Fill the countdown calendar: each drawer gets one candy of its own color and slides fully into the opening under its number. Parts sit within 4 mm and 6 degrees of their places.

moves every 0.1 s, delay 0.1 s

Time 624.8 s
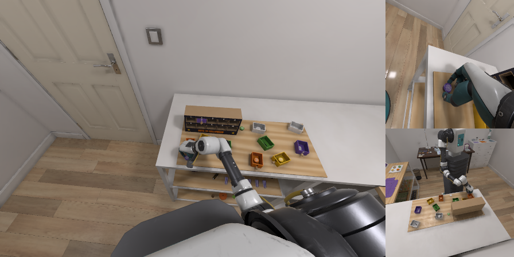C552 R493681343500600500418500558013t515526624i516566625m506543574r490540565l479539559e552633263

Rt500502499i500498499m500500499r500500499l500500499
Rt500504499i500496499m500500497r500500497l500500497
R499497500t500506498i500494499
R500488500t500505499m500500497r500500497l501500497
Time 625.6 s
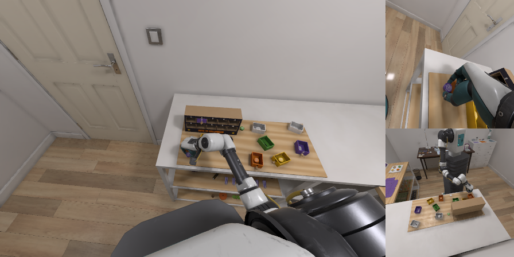C552 R497674345496600502419495558011t515528624i515565625m506543569r491540561l479540555e556632264

R552485516507504514500
R555490517505508514500
R555492517504512514500
R555493517503515513500
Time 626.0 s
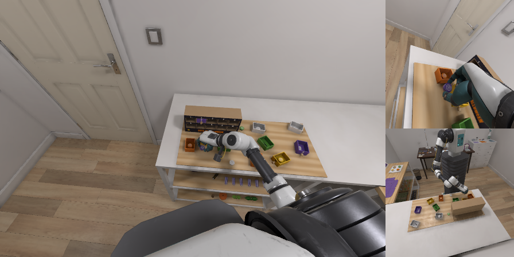C552 R516668351479597511425476562011t515528624i515565625m506543567r490541560l479540554e577625263

R557494516502518512500
R557496515502520511500
R558497514501522511500
R558498514500523510500
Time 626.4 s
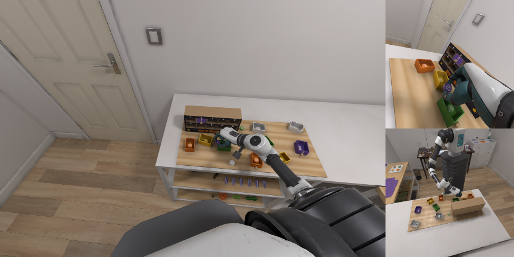C552 R537666358466592520446464576011t515528624i515565625m506543567r490541560l479540554e592617260

R558498514499524508500
R559499513499525507500
R559500511499525506500
R559501510498525505500
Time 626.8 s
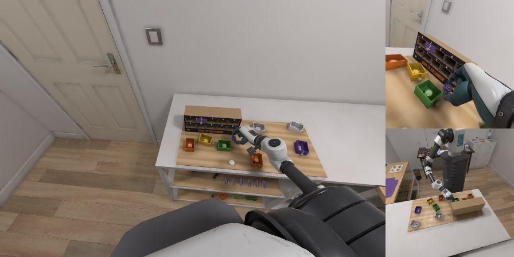C552 R559665363463588530476460589011t515528624i515565625m506543567r490541560l479540554e599611256

R558502510497525503500
R559502509496525502500
R560503508496525500500
R560503506495525499500
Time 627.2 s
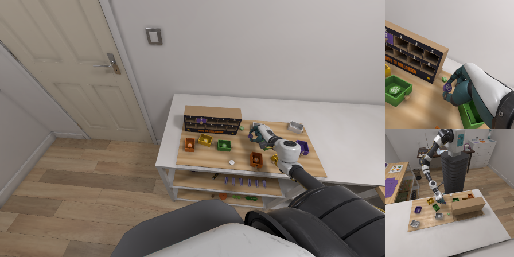C552 R582666367470588537507464593011t515528624i515565625m506543567r490541560l479540554e604606254

R561503505493525497500
R561503502491524497500
R560504499489523496500
R560503496488522495500
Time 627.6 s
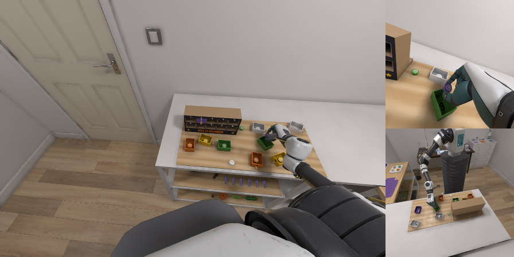C552 R606667369483592536535472589011t515528624i515565625m506543567r490541560l479540554e607602255

R560502494487521494500
R561500491485521495500
R559499488484520496500
R555499484483519497500
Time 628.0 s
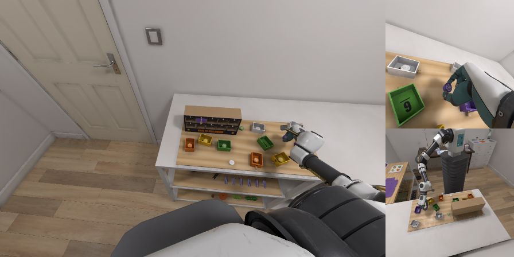C552 R629669366497598522558484580011t515528624i515565625m506543567r490541560l479540554e610597260

R549500482484517499500
R538502484487514500500
R526503487491510500500
R513502492495506500500
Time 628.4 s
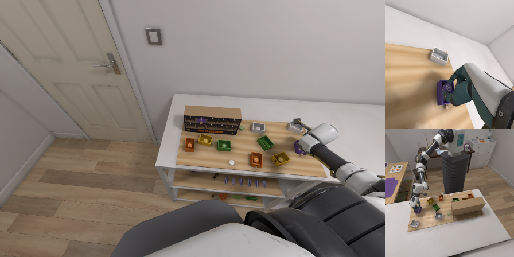C552 R648670360500600503573498568011t515528624i515565625m506543567r490541560l479540554e611594266

hold
hold
hold
R499507498
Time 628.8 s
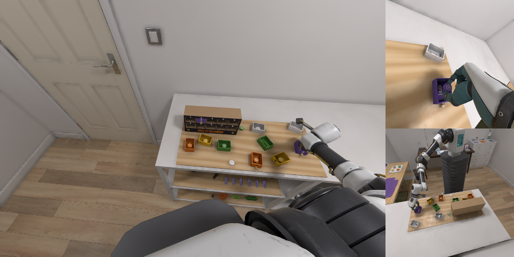C552 R650671358500600500576500566011t515528624i515565625m506543567r490541560l479540554e610595267

R498516497
R498518497
R498512499
R499506500
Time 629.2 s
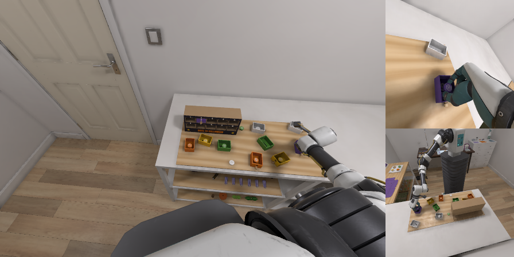C552 R650676358500600500576500565011t515528624i515565625m506543567r490541560l479540554e606600268

hold
hold
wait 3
Rt500502500i501497500
Rt501500500i500499500
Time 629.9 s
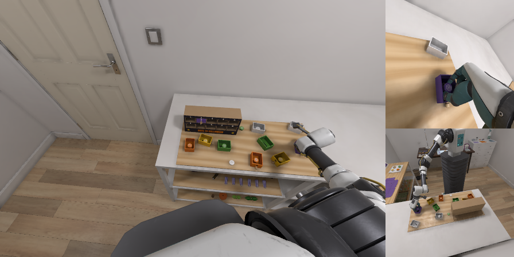C552 R650678358500600500576500566011t515528624i515565625m506543567r490541560l479540554e605602269

Rt500498500i500502500
Rt500496500i500504500
Ri500504500
Rt500497500m500500501r500500501l500500501
